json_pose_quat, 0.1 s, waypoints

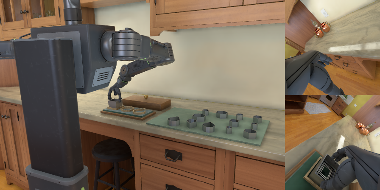R 486 118 71, 0 -1 -100, 11 99 -1, 54, tips 13 7 104, 20 74 105, 5 73 105, -8 36 47, -18 35 42. L 269 541 200, 0 0 -100, -71 -70 0, 81, tips 13 10 103, 18 -89 104, 3 -90 105, -11 -90 102, -24 -88 86. Base. Camera -660 -617 403, 88 42 -22, 43 -90 -3
{"right": {"position": [0.486, 0.118, 0.071], "rotation": [0.002, -0.055, -0.998, 0.004], "gripper": 0.054, "thumb": [0.013, 0.007, 0.104], "index": [0.020, 0.074, 0.105], "middle": [0.005, 0.073, 0.105], "ring": [-0.008, 0.036, 0.047], "little": [-0.018, 0.035, 0.042]}, "left": {"position": [0.269, 0.541, 0.200], "rotation": [0.001, 0.923, -0.385, 0.002], "gripper": 0.081, "thumb": [0.013, 0.010, 0.103], "index": [0.018, -0.089, 0.104], "middle": [0.003, -0.090, 0.105], "ring": [-0.011, -0.090, 0.102], "little": [-0.024, -0.088, 0.086]}, "base": [0.000, 0.000, 0.000]}

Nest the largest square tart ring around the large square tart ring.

{"right": {"position": [0.486, 0.119, 0.063], "rotation": [0.002, -0.054, -0.999, 0.004], "gripper": 0.040, "thumb": [0.014, 0.031, 0.101], "index": [0.019, 0.060, 0.104], "middle": [0.005, 0.061, 0.103], "ring": [-0.008, 0.035, 0.048], "little": [-0.018, 0.035, 0.043]}, "left": {"position": [0.269, 0.540, 0.201]}, "base": [0.001, 0.000, 0.001]}
